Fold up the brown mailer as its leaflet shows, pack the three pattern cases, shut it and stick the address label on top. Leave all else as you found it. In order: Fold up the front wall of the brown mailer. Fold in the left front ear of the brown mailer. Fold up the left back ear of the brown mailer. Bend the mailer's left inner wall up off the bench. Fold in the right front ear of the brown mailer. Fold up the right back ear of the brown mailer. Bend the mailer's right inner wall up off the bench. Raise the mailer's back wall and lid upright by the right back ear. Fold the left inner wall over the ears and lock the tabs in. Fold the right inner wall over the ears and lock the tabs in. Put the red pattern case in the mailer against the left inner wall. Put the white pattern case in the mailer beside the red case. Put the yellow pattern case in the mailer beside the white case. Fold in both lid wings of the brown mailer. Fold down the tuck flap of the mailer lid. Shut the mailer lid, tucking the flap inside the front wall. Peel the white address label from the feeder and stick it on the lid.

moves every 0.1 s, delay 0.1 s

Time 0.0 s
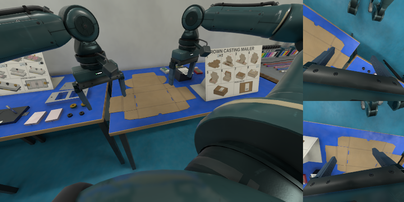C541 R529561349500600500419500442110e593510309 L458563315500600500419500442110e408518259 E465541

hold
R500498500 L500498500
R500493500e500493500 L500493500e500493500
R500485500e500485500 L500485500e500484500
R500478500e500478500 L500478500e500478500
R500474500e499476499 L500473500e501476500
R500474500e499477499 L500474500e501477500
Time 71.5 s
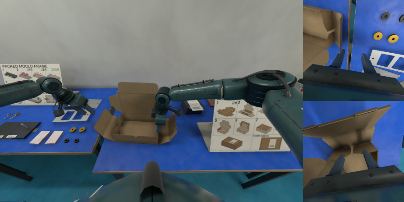C540 R506622332493600501493501400057e575542306 L412606343524595521403522512050e369541264 E500540

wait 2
L502513502500501496500
L505525503501502492500
L507535503502503489500
L509536503502504488500
L515527501502503488500e502509505
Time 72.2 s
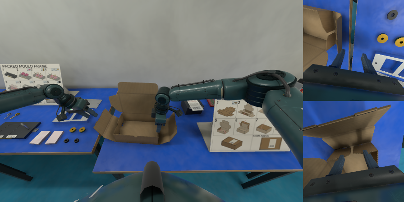C540 R506622332493600501493501400057e575542306 L414615343534592521406531515050e369544264 E500540

L522513501503503490500e502504504
L527498501504502492500e501502502
L531491500504502493500
L535489499506503492500
L538491500507504491500
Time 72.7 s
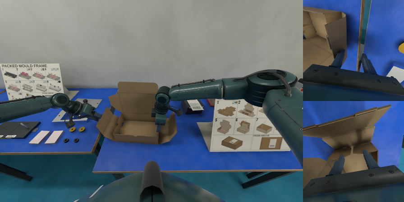C540 R506621332493600501493501400057e575541306 L425619343550583524414546521050e370546265 E500540

L539496500507504490500
L540501500507504491500
L536508500506502494500
L532512500505500499500
L524513499503497506500e509491517
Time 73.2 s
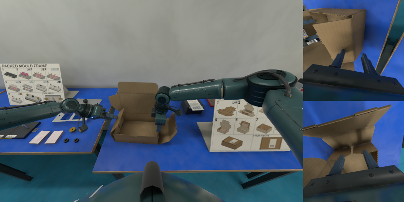C540 R506621332493600501493501400057e575541306 L445617343563571531423554533050e371550268 E500540

L518511498501496510500e511480521
L511505499501497507500
L504504500500498504500
L501505500500496508500
L501507499500493514500
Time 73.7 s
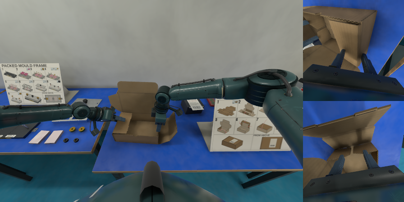C540 R506621332493600501493501400057e575541306 L453620342555575537416546531050e375545275 E500540

L501508499500491517500
L501509499501491517500
L501510499501491517500
L500510499501491517500
L500511499500491516500
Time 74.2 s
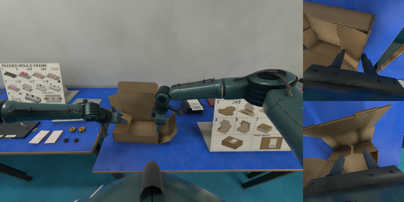C540 R506621332493600501493501400057e575541306 L454623341527586544404521519050e381543282 E500540

L499512498500491515500e523501523
L499508499500494510500
hold
R502509501499500499500
hold
